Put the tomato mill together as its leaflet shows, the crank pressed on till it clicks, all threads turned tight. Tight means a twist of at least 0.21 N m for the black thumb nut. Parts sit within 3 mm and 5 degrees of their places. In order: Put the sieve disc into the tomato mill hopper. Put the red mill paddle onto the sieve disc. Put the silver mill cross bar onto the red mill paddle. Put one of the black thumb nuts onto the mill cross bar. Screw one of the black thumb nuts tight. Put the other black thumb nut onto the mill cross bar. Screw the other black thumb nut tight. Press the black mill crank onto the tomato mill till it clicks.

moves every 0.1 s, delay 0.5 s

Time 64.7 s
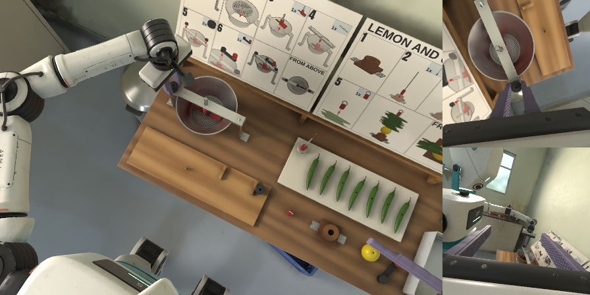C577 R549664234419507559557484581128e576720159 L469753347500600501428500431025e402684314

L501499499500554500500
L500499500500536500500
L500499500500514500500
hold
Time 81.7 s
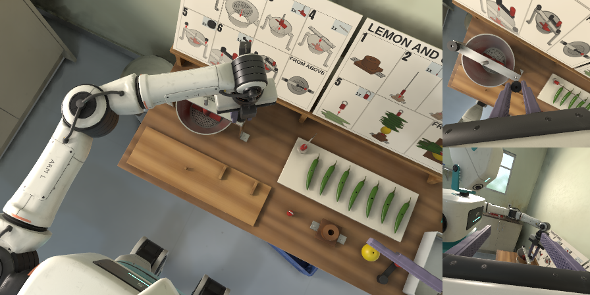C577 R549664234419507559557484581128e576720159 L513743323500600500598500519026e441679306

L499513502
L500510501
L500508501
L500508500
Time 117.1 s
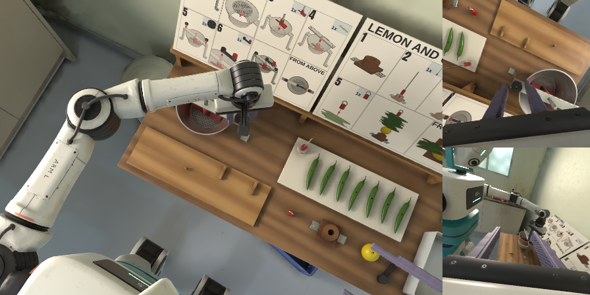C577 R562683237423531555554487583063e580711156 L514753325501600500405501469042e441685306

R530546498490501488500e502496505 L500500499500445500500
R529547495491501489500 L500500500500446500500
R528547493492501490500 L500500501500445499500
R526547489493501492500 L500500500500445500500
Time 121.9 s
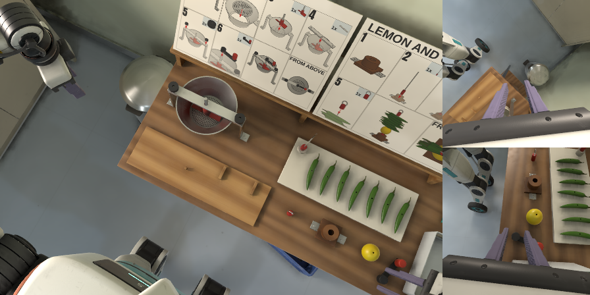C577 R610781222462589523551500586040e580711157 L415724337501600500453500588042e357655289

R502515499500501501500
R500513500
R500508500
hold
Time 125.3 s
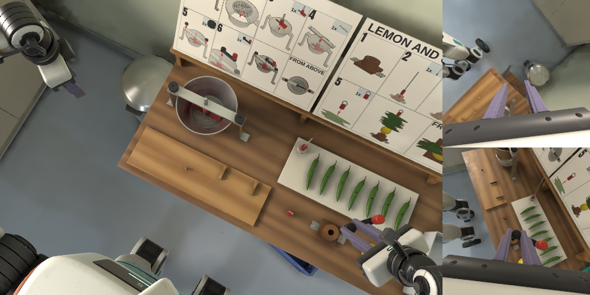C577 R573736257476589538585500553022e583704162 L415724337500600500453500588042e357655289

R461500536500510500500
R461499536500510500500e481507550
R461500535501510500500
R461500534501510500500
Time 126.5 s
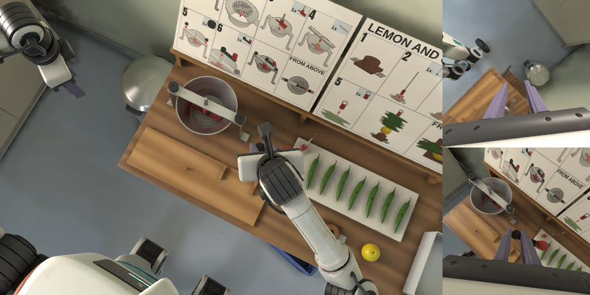C577 R520735306497590544600500507022e560711227 L415724337500600500453500588042e357655289

R470503528501508500500e465481520
R479507520501505500500e477488511
R489510511501502500500e492492504
R497508504501501501500e500497501
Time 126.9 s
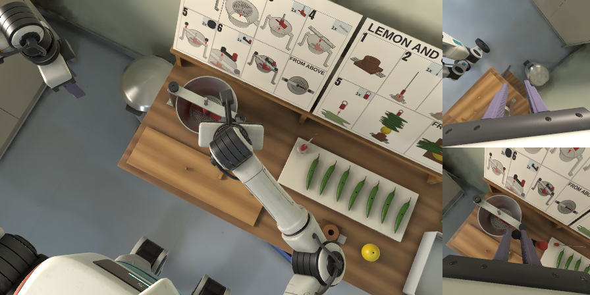C577 R505735319503590544600500493022e547708239 L415724337500600500453500588042e357655289

hold
hold
R500500500 L500500500
R500500501
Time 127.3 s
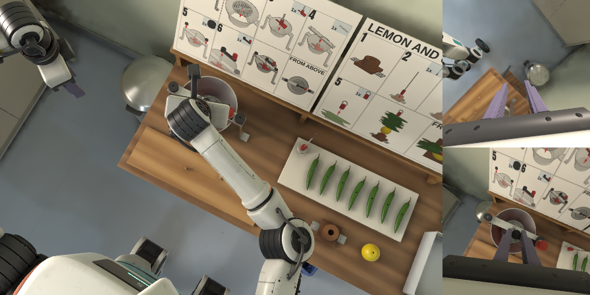C577 R491737332509589544598499481022e532699248 L415724337500600500453500588042e357655289

R501502505499500500500
R502503509
R502504510
R502504508500500501500
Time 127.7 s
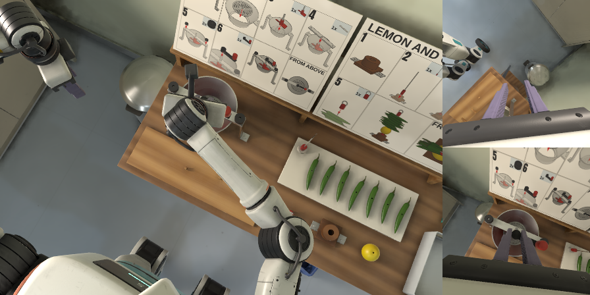C577 R491738332509589545598500480022e532699248 L415724337500600500453501588042e357655289

R502505505
R500506502
R500506501
R500506500
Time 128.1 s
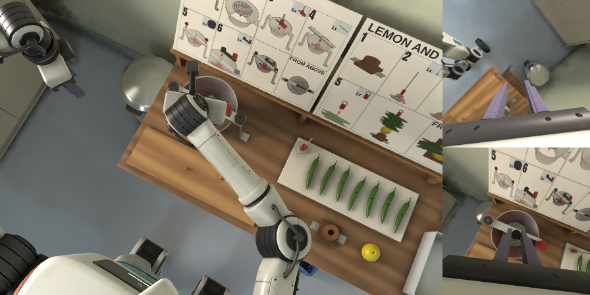C577 R491739334509590543598500480022e531698248 L415724337500600500453501588042e357655289

R500507500
R500508500
hold
hold
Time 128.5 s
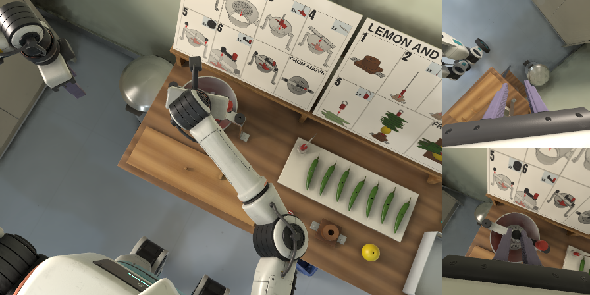C577 R492741337508590543598501480022e529699249 L415724337500600500453501588042e357655289

R500500500
hold
hold
R500503500
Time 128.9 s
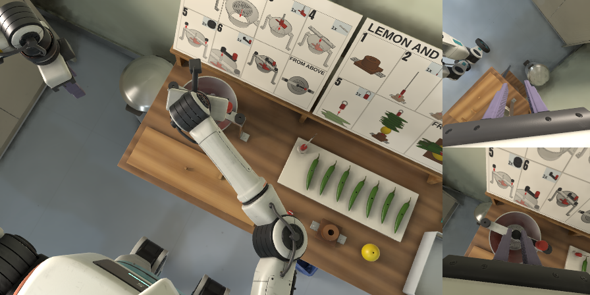C577 R492744337508590543598501480022e529700248 L415724337500600500453501588042e357655289

R500506500
R500507500
R500510500
R500513500
R500515500
hold
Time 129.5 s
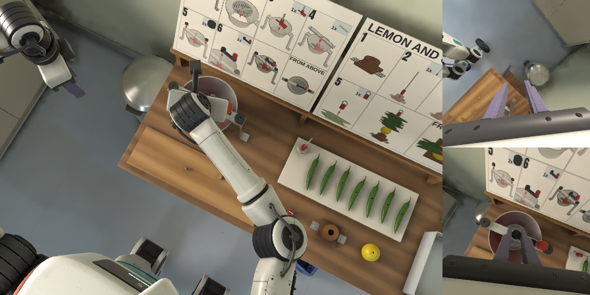C577 R492745337508590544598500480022e529700248 L415724337500600500453501588042e357655289

R500515500
hold
hold
R500509499
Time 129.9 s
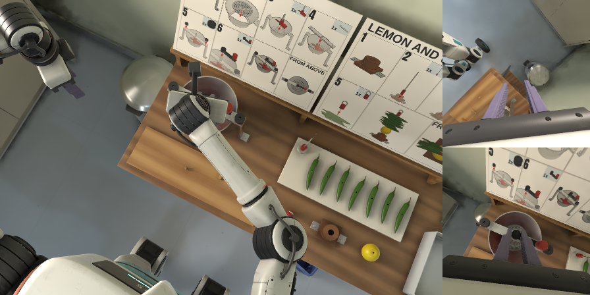C577 R492745337509589545598500480022e530701248 L415724336500600500453500588042e357655290

R500502499
R500496500
R500490500
R499487500
R499491500
R500495500
hold
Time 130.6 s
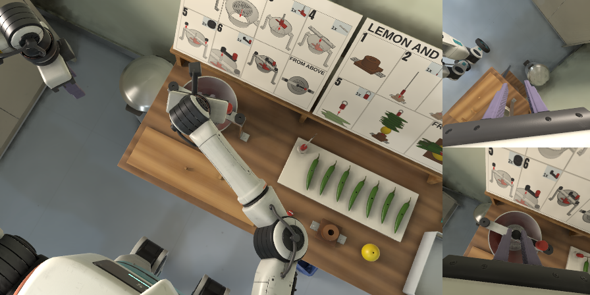C577 R492746337508589544598501480022e530701248 L415724337500600500453501588042e357655289

hold
R500501500
R500506500
R500510499
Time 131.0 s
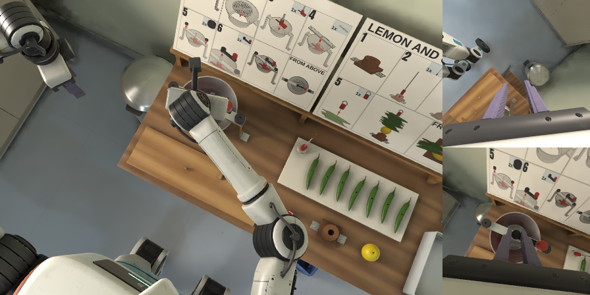C577 R492742337508590543598501480022e529699249 L415724337500600500453501588042e357655289

R500509500
R500505500
hold
hold
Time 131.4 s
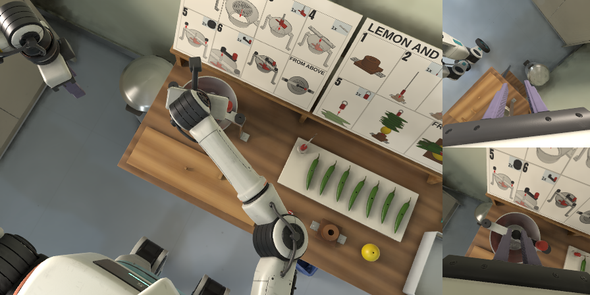C577 R492742337508590544598501480022e529699249 L415724337500600500453501588042e357655289

hold
R500500499500500500516
hold
R500500500
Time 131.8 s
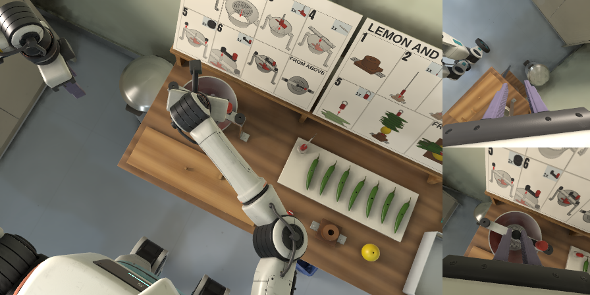C577 R492745337508590543598501480022e530700248 L415724337500600500453501588042e357655289

hold
hold
hold
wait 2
R500492500
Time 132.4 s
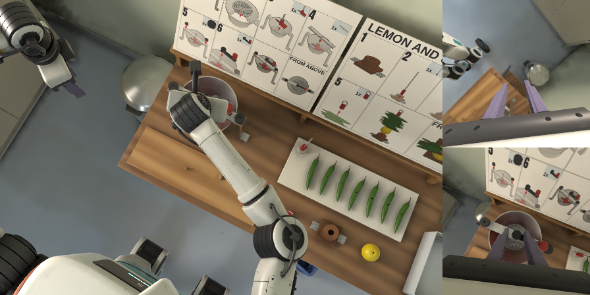C577 R492745337508590544598501480038e530700248 L415724337500600500453501588042e357655289

R500483500
R500474499
R500469497500499500500
R501468491499497500500
R502470482498494500500
R503476470497490500500e520498494
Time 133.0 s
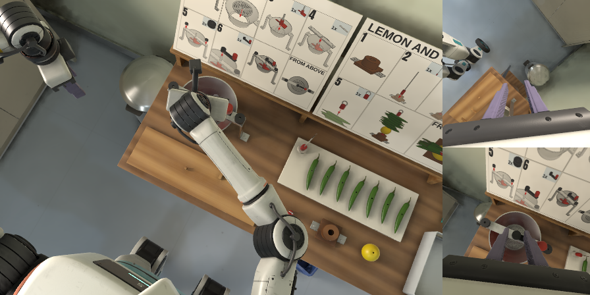C577 R492743337508590544598501480038e530700248 L415724337500600499453501588042e357655289

R504482460497488500500e526506490
R504486456496487499500e526504489
R504488458496487499500e527492489
R502491468496490500500e527484488
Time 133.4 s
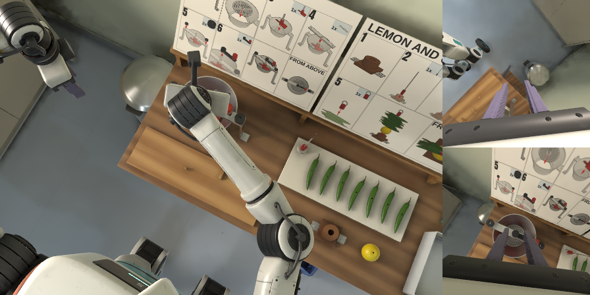C577 R492730334507590543599501484038e531693249 L415724337500600499453501588042e357655289

R502495479497493500500e518483492
R501498489
hold
hold
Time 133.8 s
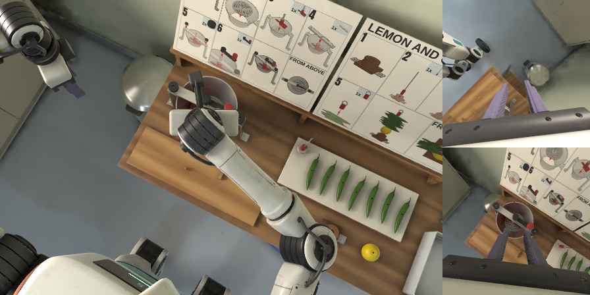C577 R494721315499592540600500504038e545692244 L415724337500600499453501588042e357655289

hold
hold
hold
hold
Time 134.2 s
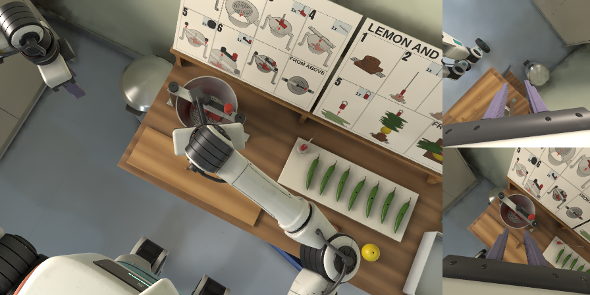C577 R494719309496592538599500510038e550688241 L415724337500600499453501588042e357655289

hold
hold
hold
hold
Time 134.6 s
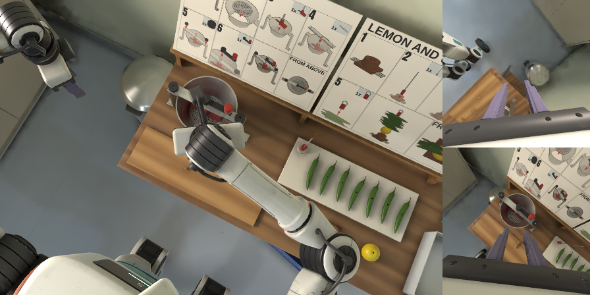C577 R494719309496593537599500510038e550688241 L415724337500600500453501588042e357655289

hold
hold
hold
hold
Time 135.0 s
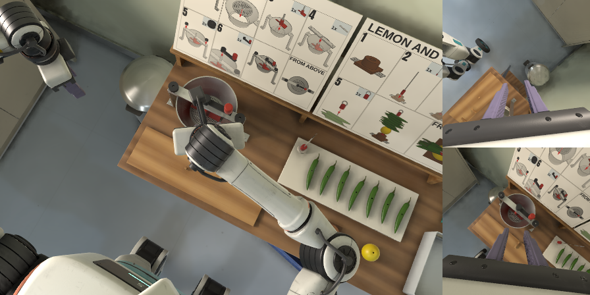C577 R494719309496593537599500510038e550688241 L415724337500600500453501588042e357655289

done
